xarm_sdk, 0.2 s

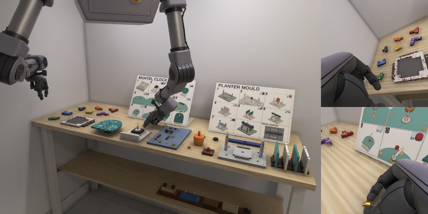R 330 -217 12, 9 63 -77, 95 -30 -13, 2, tips 16 33 125, 21 56 125, 5 44 68, -11 40 61, -27 38 55. L 361 320 222, 13 -4 -99, -96 26 -14, 12, tips 15 -27 124, 22 -65 125, 5 -43 74, -11 -40 66, -27 -38 59. Base. Camera -905 166 511, 89 -35 -28, -35 -93 2
right.set_servo_cartesian([330.5, -216.7, 11.6, -170.4, -38.8, 66.3])
right.set_gripper_position(18)
right.move_thumb(16.3, 32.8, 124.8)
right.move_index(21.2, 56.1, 124.9)
right.move_middle(5.0, 43.6, 68.2)
right.move_ring(-11.5, 40.4, 60.7)
right.move_little(-27.2, 37.8, 55.2)
left.set_servo_cartesian([361.0, 320.2, 221.9, -172.2, -0.1, -105.0])
left.set_gripper_position(105)
left.move_thumb(15.2, -27.3, 124.4)
left.move_index(22.1, -65.0, 125.5)
left.move_middle(5.0, -43.4, 73.9)
left.move_ring(-11.3, -40.3, 65.7)
left.move_little(-27.1, -37.7, 59.1)
base.move(0.0, 0.0, 0.0)

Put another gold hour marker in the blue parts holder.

right.set_servo_cartesian([330.5, -216.8, 21.6, -170.6, -38.7, 66.5])
right.set_gripper_position(0)
right.move_thumb(16.1, 44.1, 121.5)
right.move_index(21.3, 48.9, 122.2)
right.move_middle(5.0, 43.6, 65.2)
right.move_ring(-11.5, 41.4, 57.7)
right.move_little(-27.2, 38.8, 53.2)
left.set_servo_cartesian([361.3, 320.2, 221.9, -172.2, -0.1, -105.0])
left.set_gripper_position(107)
left.move_thumb(15.2, -27.5, 124.4)
left.move_index(21.4, -65.8, 125.4)
left.move_middle(5.0, -43.4, 74.0)
left.move_ring(-11.4, -40.2, 65.5)
left.move_little(-27.3, -37.5, 58.7)
base.move(-0.2, 0.1, 0.0)
